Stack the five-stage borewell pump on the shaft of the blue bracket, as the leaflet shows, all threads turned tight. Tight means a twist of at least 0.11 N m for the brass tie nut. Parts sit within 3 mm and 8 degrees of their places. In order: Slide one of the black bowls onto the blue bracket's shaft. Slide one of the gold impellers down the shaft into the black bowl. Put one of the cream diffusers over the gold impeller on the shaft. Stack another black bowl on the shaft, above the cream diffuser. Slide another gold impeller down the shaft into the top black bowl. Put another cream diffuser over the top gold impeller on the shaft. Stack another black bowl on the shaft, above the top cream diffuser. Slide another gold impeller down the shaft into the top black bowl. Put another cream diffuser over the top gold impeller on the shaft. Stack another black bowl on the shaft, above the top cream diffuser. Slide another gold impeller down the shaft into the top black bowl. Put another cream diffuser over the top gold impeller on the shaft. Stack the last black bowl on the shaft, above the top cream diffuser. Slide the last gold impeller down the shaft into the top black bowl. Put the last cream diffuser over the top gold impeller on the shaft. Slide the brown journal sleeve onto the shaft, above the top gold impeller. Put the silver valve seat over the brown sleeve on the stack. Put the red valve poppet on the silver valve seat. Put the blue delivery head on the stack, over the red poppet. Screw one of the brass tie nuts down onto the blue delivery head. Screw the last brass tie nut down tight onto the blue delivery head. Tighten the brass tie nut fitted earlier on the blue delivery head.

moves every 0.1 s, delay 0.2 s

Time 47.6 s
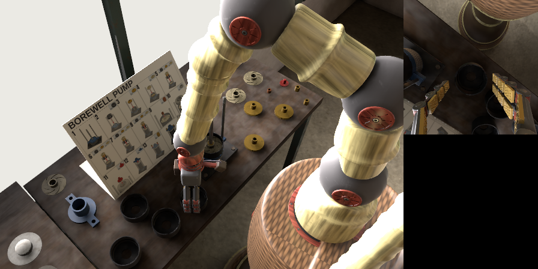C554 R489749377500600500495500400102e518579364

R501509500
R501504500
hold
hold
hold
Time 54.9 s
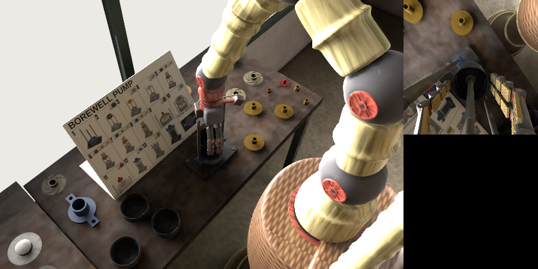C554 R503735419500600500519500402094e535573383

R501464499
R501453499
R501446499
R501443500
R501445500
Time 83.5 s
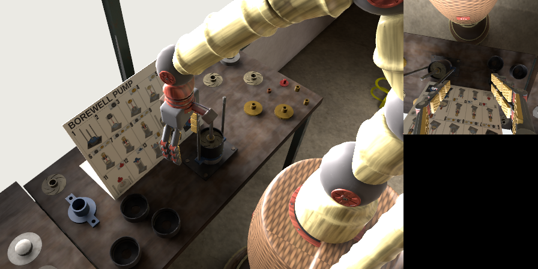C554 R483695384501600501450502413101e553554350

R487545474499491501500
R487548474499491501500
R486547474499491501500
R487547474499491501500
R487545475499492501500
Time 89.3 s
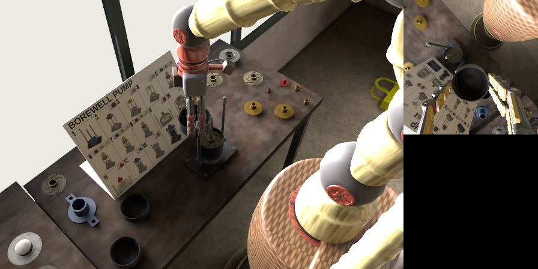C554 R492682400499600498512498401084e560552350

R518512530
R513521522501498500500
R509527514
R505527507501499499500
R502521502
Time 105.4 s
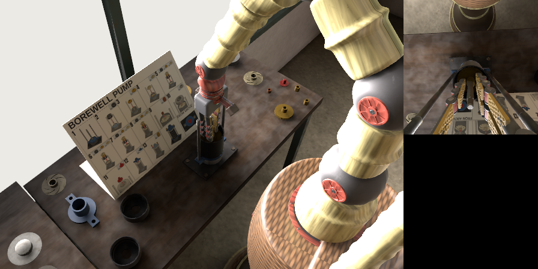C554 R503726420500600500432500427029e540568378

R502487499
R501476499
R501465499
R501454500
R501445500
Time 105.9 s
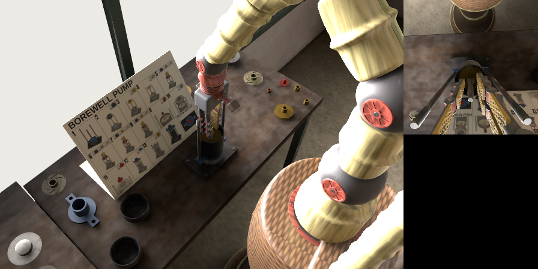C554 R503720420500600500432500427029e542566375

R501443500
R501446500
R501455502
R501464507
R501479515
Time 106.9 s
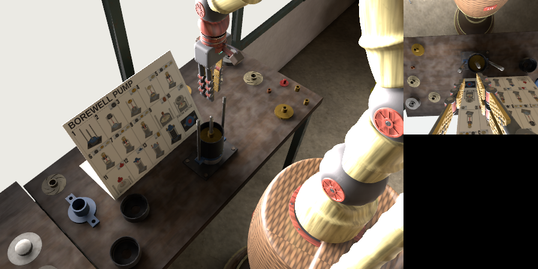C554 R503690431500600499432499427029e554556364

R504532549
R504532549
R504531550
R503531550
R503532550
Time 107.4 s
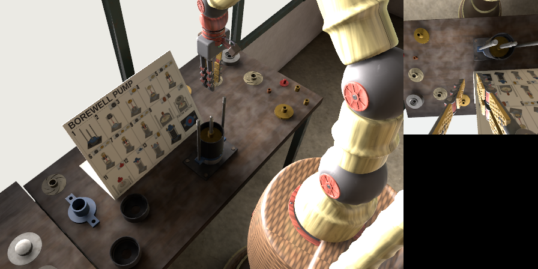C554 R504707456500600498432499427029e545566386

R503532549
R503532549
R503531549
R503531549
R503530549
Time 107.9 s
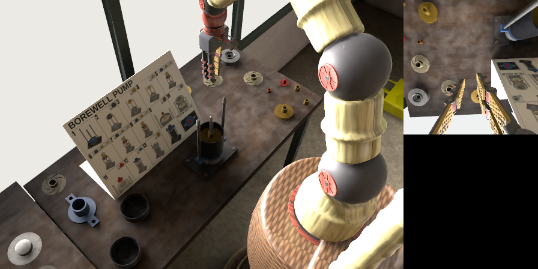C554 R506723481500600498432499427029e540583408

R503529546
R503526541
R502523533
R501519526
R501515517
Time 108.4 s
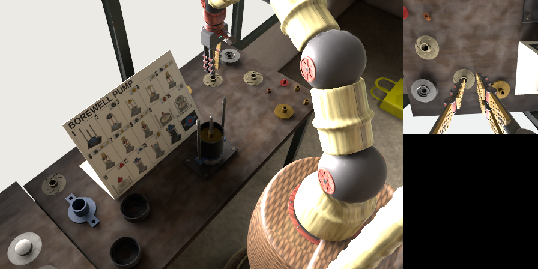C554 R507737503500600498432499427029e538603426

R501511509
R500507503
hold
hold
hold
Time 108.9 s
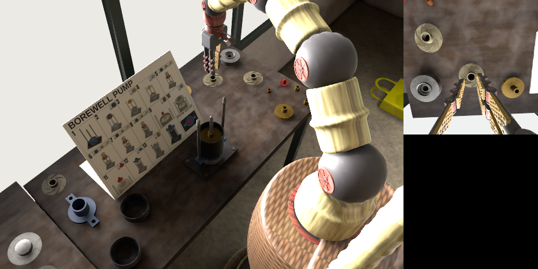C554 R507746512500600499432499427029e538613432

hold
hold
R500498498
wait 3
R500502498501500500513
R500508498
R500512498
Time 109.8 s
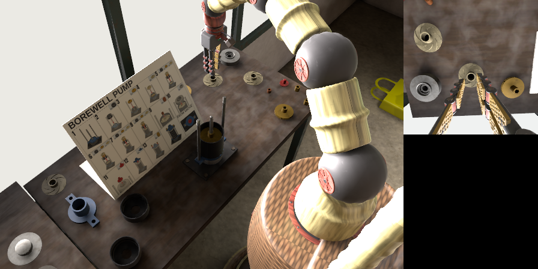C554 R507746511500600500432500427029e538613432

R500513499500500501500
R500514499
R500514498
R500510498
R500507498
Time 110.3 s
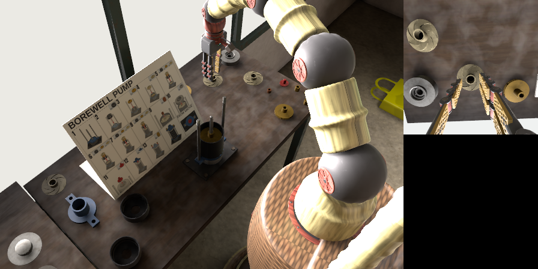C554 R507752511499600500432499427042e537617434

R501504498
hold
hold
R500497499
hold
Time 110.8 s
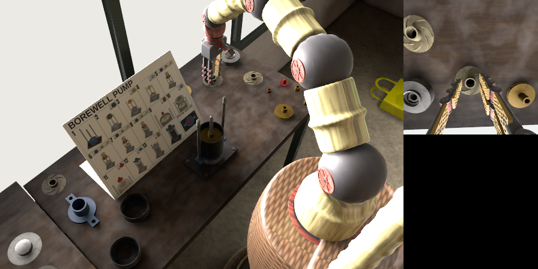C554 R507757511499600500432500427042e537620434

R500498499501500500460
R500498499500500500460
R500498499500500500460
hold
R501498498500500500463
hold
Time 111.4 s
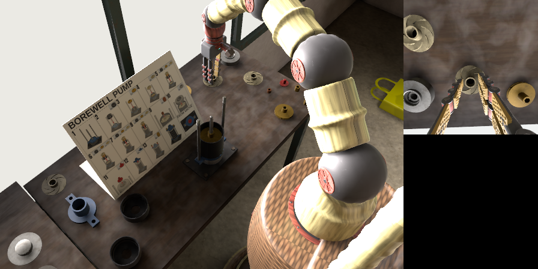C554 R507757511499600500432500427033e537620435

hold
R500498499
hold
hold
R500494499
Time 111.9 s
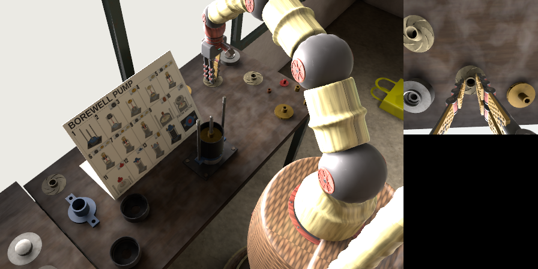C554 R507757511499600500432500427025e537620435

R500487499
R500476498
R501465496
R500455493
R500448487
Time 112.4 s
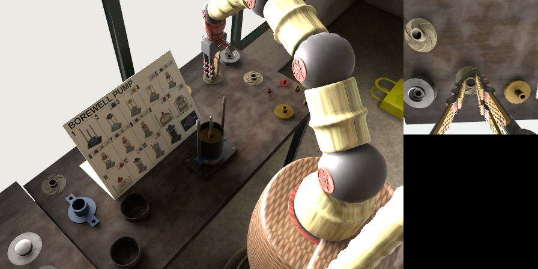C554 R507751511499600500432500427025e537617433

R499448480
R499452474
R499457469
R499461464
R498462459
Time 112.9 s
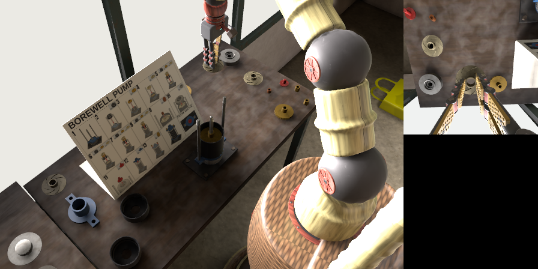C554 R507727503499600501432500427025e539598423

R497463455
R498463453
R498464451
R498463451
R497463452
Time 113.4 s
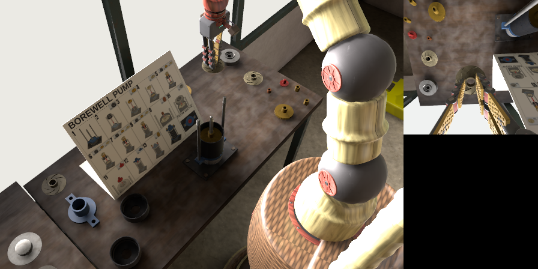C554 R506709482499600501432500427025e542579406

R498463452
R498464451
R498466452
R498470454
R498476459
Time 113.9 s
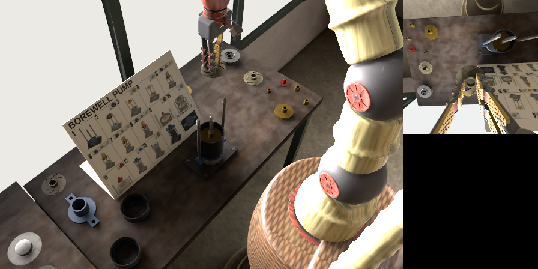C554 R505691458499600501432500427025e548563384

R498484463
R498492463
R498498458
R498503455
R499507456
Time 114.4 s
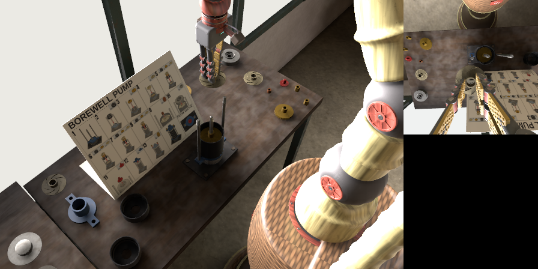C554 R504683439499600501432500427025e554556367

R499513464
R499521474
R500526484
R500527492
R501522497
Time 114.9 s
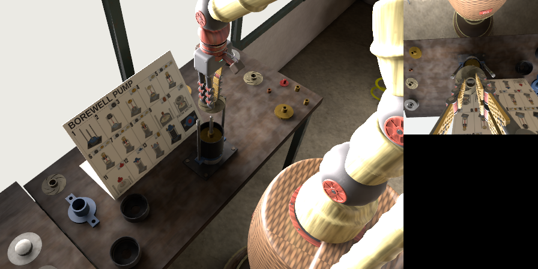C554 R503688421500600501432500427025e557554359

R502515498
R502508499
hold
hold
hold
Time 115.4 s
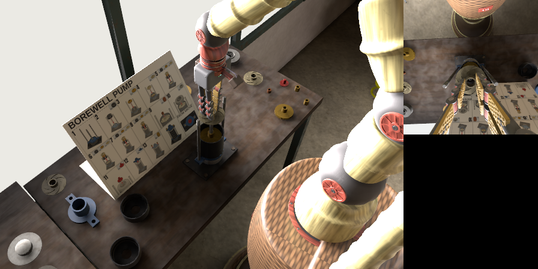C554 R503699419499600500432500427025e553557362

hold
hold
R501499500
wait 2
R501505501
R501513501
R501525501
R500531501
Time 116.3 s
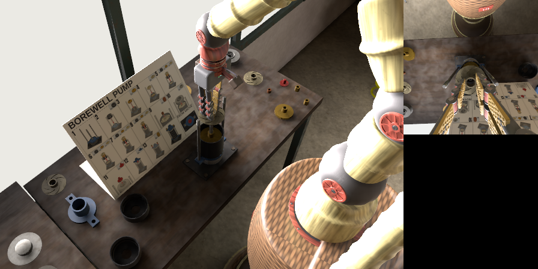C554 R503700420499600500432500427025e553557363

R501535500
R501532499501500500500
R501526499
R501519499
R501515499
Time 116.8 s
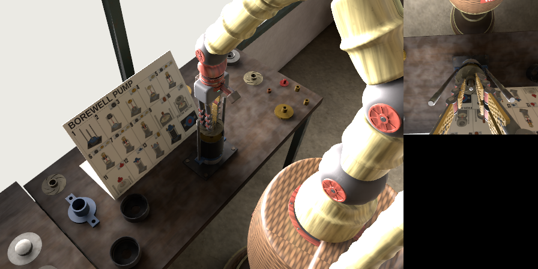C554 R503716420500600500432500427025e545563372

R501513499
R501510499
R500507500
R501503500
hold
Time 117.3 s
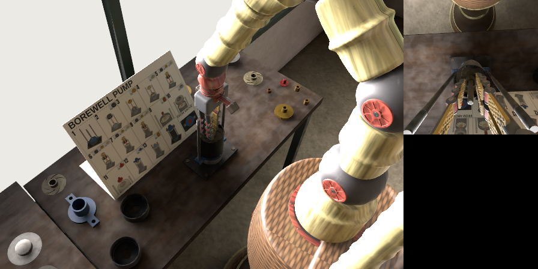C554 R503724420500600500432500427025e541567376

hold
R501500500500500500510
R501500500500500500509
hold
hold
hold
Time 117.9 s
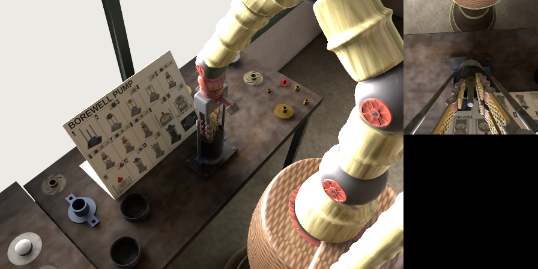C554 R503725420500600500432500427025e540568377

R501499499
R501495498
R501489499
R501480500
R501470500
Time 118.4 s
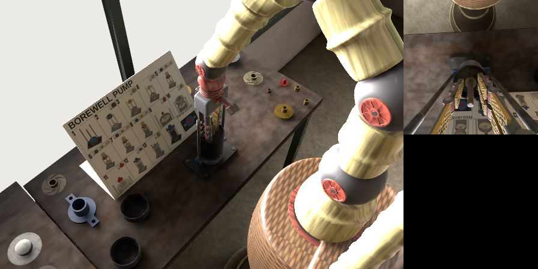C554 R503725420500600500432500427034e540568377

R501461500
R501454499
R501453500
R501456500500500500500
R501463500
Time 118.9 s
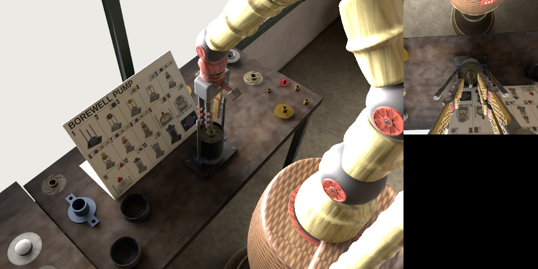C554 R503708420500600501432500427034e548561368

R501470500
R501478500
R501484500
R501491500
R501495500
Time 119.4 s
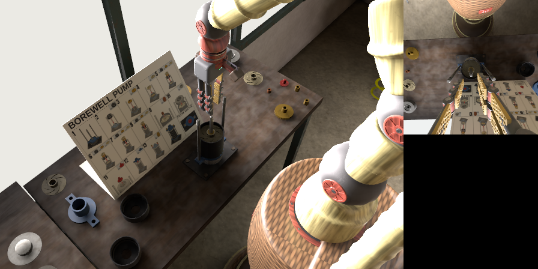C554 R503692420499600501432500427034e556555359

hold
hold
R501499499
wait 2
R496499495500499500540
R489499490500498500540
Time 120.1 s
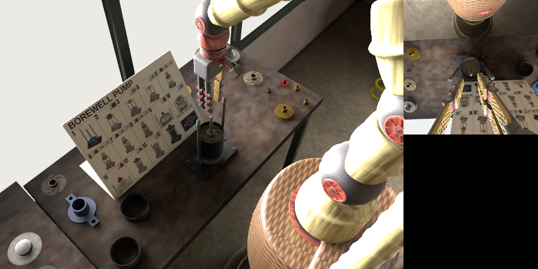C554 R503691420500600501432500427034e556555359

R478499481500496500540
R470498474500494500540
R463498468500492500540
R459499466500492500540
R460503466500492501540
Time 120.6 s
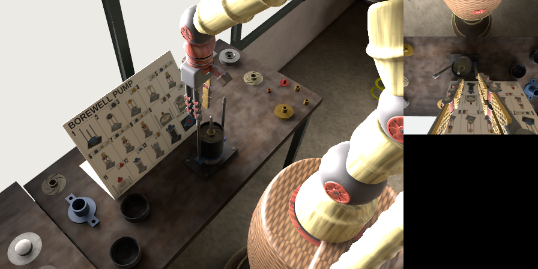C554 R493691412500600501437501423039e554555357

R464506469499492501540
R467511471499493501540
R468515473499493501534
R469522473499493501500
R471527475499492501500
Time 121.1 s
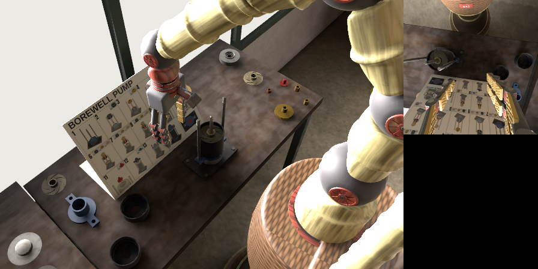C554 R474695396501600501448502415082e545557356

R474534477499492501500
R476538479499492501500
R476543479499492501500
R476546479499492501500
R476548479499491502500
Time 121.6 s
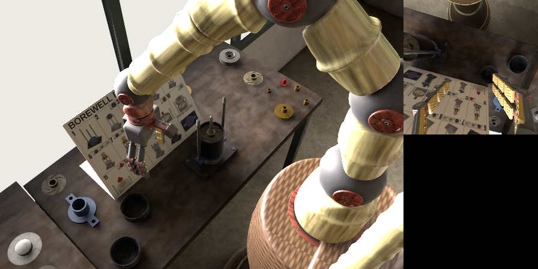C554 R460711384501600501459501409102e529564357

R477548479499491502500
R479544481499492502500
R482539484500493501500
R486532488500494501500
R490525491500496501500
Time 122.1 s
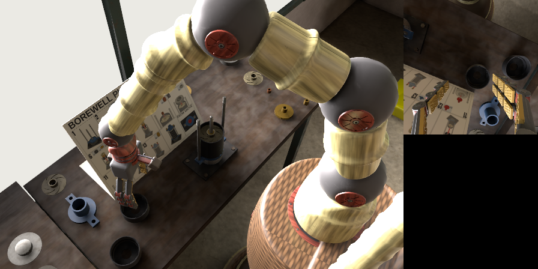C554 R447735373501600500473500404102e508579358

R494518495499498502500
R498512497
hold
R501500500
hold
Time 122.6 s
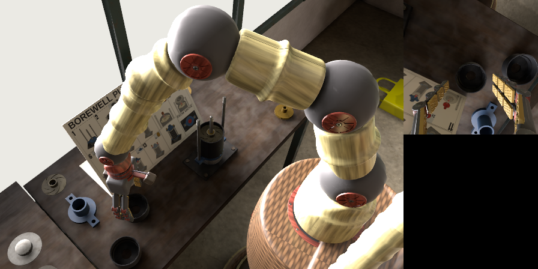C554 R443746370500600500478500403102e499588357

hold
hold
R501504500
R501511500
R502517500
R501518500
